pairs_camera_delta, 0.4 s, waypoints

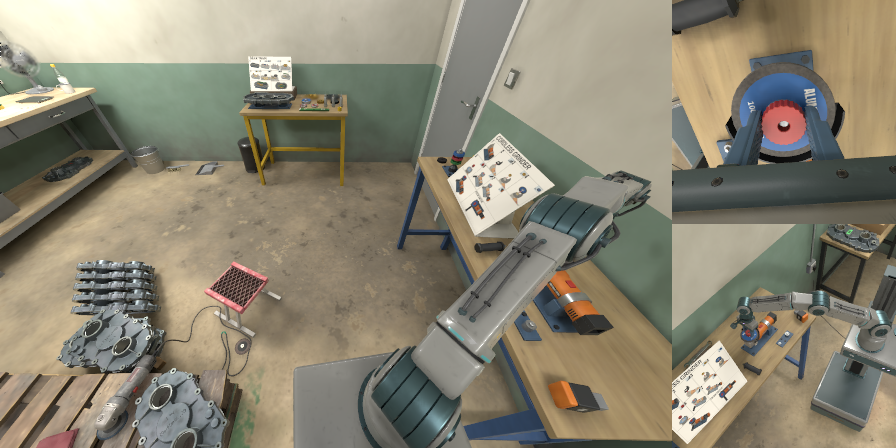R 695 73 712, 0 71 70, 100 5 -5, 39. Base. Camera 702, 0 -72 -70

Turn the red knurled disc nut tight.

position x=+0 y=-1 z=+1 rotation rx=+0.0 ry=-2.3 rz=-2.2 grip=+15 | base forward=+0 left=+0 turn_left=+0.0
